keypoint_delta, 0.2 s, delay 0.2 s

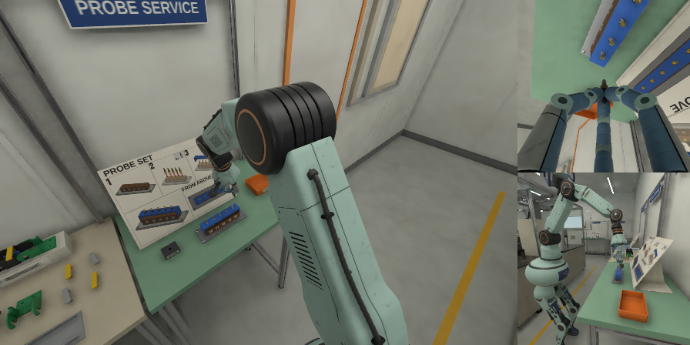R -99 534 577, 10 96 27, -64 -15 75, 3, tips 0 -9 146, 9 5 146, -9 5 146. Base. Camera 1553, 0 62 79, 100 0 0

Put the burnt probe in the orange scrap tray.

R547520569509487534514486526t500502499i498498498m503499498 B500500500
